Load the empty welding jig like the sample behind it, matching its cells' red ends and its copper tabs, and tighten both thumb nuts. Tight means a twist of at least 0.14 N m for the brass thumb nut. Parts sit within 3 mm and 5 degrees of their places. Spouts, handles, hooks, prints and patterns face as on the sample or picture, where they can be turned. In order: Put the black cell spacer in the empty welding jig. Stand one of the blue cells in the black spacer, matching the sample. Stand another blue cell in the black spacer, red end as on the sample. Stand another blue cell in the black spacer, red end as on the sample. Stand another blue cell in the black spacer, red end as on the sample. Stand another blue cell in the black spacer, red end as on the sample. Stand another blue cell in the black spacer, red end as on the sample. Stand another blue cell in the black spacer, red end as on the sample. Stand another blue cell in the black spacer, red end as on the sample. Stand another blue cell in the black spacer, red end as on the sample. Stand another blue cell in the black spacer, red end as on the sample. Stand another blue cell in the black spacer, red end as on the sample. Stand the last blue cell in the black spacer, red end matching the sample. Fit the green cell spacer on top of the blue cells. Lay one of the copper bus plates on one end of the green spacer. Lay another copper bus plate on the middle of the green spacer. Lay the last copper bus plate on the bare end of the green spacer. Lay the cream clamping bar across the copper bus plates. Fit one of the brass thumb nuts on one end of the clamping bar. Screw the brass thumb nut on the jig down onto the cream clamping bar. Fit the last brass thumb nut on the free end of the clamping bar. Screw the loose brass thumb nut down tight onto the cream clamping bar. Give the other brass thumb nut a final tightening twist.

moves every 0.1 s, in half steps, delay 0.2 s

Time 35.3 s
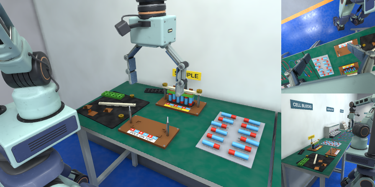C525 R503553367500600500422500563138e422473333

hold
B500498500
B500492500
B499485500
B499478500
B498472500
B498469500
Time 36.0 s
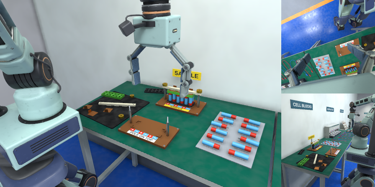C525 R506553364500600500422500563138e424473331

B498468500
B499469500
B499472500
B499476499
B499482499
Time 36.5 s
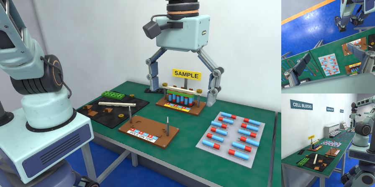C525 R518553352500600500422500563138e436473320

B499489500
hold
hold
hold
hold
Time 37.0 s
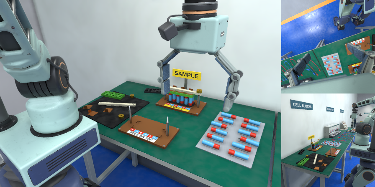C525 R524553347500600500422500563138e443473314

hold
hold
R497494507500504500500
R491492516500508500500
R483502536500512500500
R479512548500516500500
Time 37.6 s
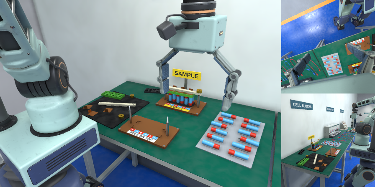C525 R523552348500600500423500564138e442473315

R486510536e489468541
Re484460559
Re485460563
Re486462565
R500498500e488464568
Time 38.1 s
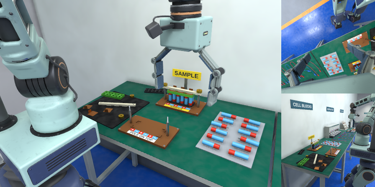C525 R520554356500600500429500571138e439465325

Re491470569
Re495474571
Re496478570
Re499480570
R494504513500504500460e499484563
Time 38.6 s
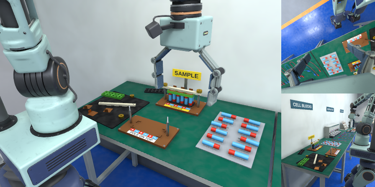C525 R519554356500600500429500571138e437457343

R484522559500514500460e493488562
R472538598500524500460e491490566
R470546617500526500460e496492563
R473546617500524500460e503496558
R477544617502522499460e506500570
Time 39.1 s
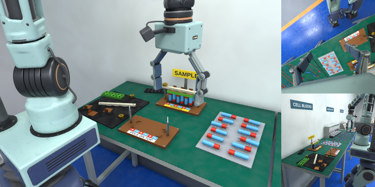C525 R516558368500600500437500577119e436453362

R480546622502522499472e506504592
R482544620502520499500e505510605
R485546618503520501500e506518606
R488544619503520501500
R490544622502520499500
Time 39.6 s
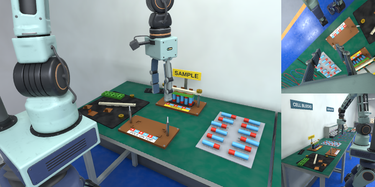C525 R510571400500600499455501589063e437453386

R493542623502518499500
R493542623504518499500
R496542623504520499500
R499542624502520499500
R501542624502518499500e498560583
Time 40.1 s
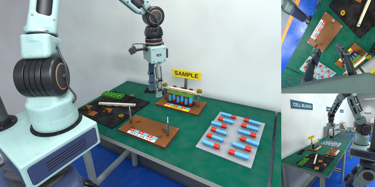C525 R507584432500600499472501596063e438462413

R501542624504518499500e499562578
R503542623504518499500e502566571
R506540624502518499500
R509540624502520499500
R509540624503520498500
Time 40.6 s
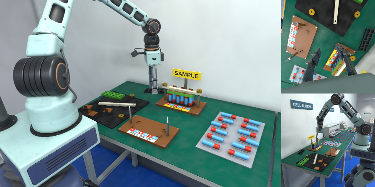C525 R507596465500600499491501600063e438480436

R513540624504518499500
R515540623504518499500
R519542622503520498500
R518540613502520499500
R516534593502518499500
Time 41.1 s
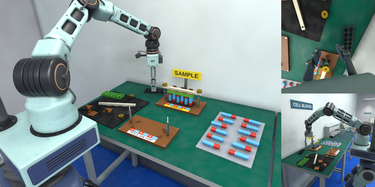C525 R510610502500600499512501599063e447509454

R515528565503514498500
R508518538504508499500
R505510518504504499500
R504504507
hold
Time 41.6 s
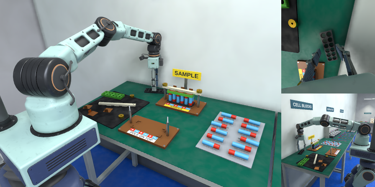C525 R513618520499600499525501597063e457527456

hold
hold
hold
R502508499
R502518499500502500500
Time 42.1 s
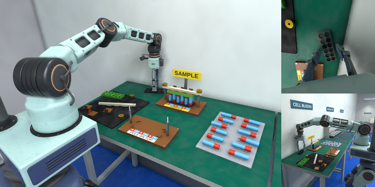C525 R513619520500600501525499597063e457527456

R502520499
R500516500
R500510500
R500506500
hold
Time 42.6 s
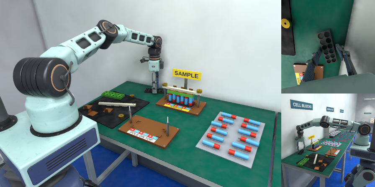C525 R513623520500600500526500597063e457529456

R500502500500500500473
hold
hold
hold
hold
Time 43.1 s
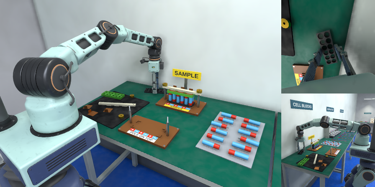C525 R513623520500600501526500597048e457530456

hold
hold
hold
R500490500
R500476500
R500456500e490480499
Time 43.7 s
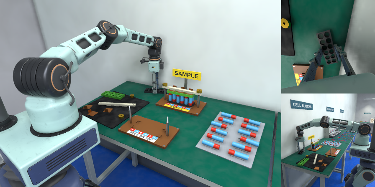C525 R513623520500600500526500597048e457530456

R499436496
R496410486500502500500
R497392473
R493390457498504501500
R490396442497508499500
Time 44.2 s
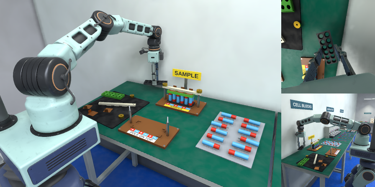C525 R513606518500600501527499596048e454520455

R487408427497508499500e451414470
R485416413498508501500e449414464
R484428405498510501500
R483438396497510499500
R481450390496510501500
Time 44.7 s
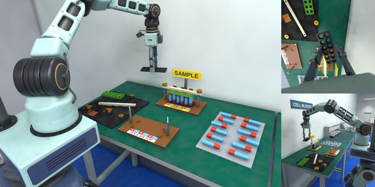C525 R509578496500600502534498594048e439490445

R483460389497510502500
R483472384498510501500e464440440
R482482380498512501500
R481496378497512499500
R483508381497512499500
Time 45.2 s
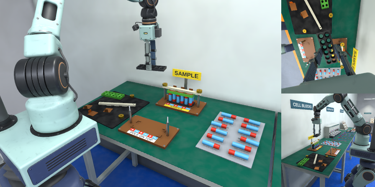C525 R505569469500600501542498591048e431474431

R483526384496512501500
R481542390496510501500e493478461
R485560402497510499500e502488477
R487576412500508500500e516496494
R491592429500508500500
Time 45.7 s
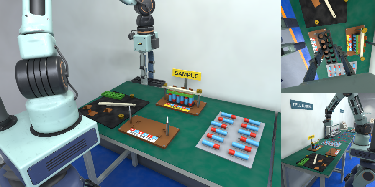C525 R499575437500600500551500586048e426463414

R493604447497506499500
R495610465497504499500
R498610479
R499596488
R499570496e544534530
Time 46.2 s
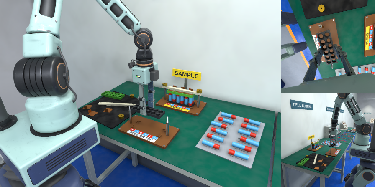C525 R497603422500600499556501583048e436466420

R499544498
R500524500
R500508500
hold
hold
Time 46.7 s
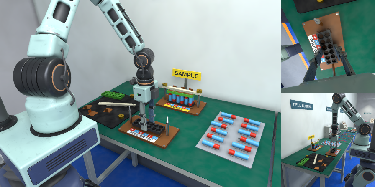C525 R497618420500600499556500583048e448475428

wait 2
R501502502
R501504502502502499500
R500506500
R498508501
R498510501
R500510500
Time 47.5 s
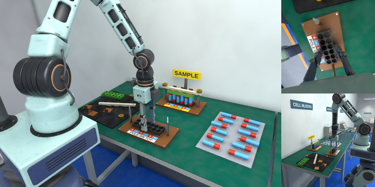C525 R497618421501600500557499582048e449475428

R500508500
hold
hold
R500500500
hold
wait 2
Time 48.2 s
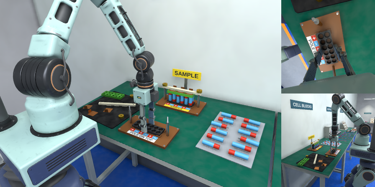C525 R497620421500600500557500582048e450476429

R500500500500500500510
R500502500500500500509
hold
hold
R501496502
R501484502
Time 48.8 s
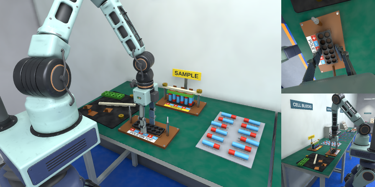C525 R497620421500600500557499582057e451476429

R507470503499500498500
R519458504497500495500
R542448508494500492472
R575444512489502488500
R601450514487502484500
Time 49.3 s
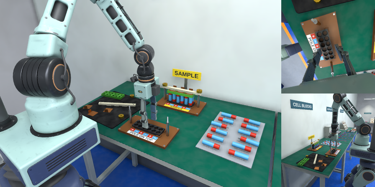C525 R500613422503600499557499582057e446473427

R617464513486502483500
R622478510487502480500e521554549
R623492504486502478500e529562550
R624502499484502477500e536570550
R621514491483502475500
